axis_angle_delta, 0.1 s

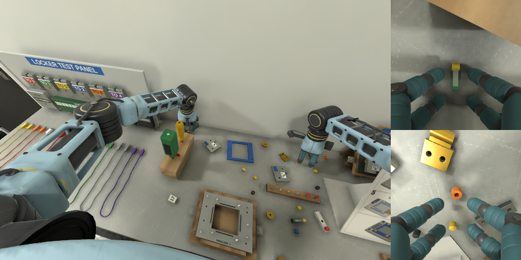R 543 -352 39, -11 -24 -97, 91 -41 0, 26, tips 18 -21 131, 19 21 131, -19 21 131, -19 -21 131. L 608 180 21, 14 4 -99, -29 96 -1, 26, tips 18 21 131, 19 -21 131, -19 -21 131, -19 21 131. Base. Camera 129 18 611, 61 16 -77, 25 -97 0

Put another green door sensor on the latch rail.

right position: -0.1 0.0 -1.8; rotation: -0.08 -0.01 -1.00 5.5; gripper: 2.6; index: 0.0 0.0 0.0; middle: 0.0 0.0 0.0; ring: 0.0 0.0 0.0
left position: 0.0 0.0 0.0; gripper: 2.6; thumb: 0.0 0.0 0.0; index: 0.0 0.0 -0.1; middle: 0.0 0.0 -0.1; ring: 0.0 0.1 -0.1
base: 0.0 0.0 0.0
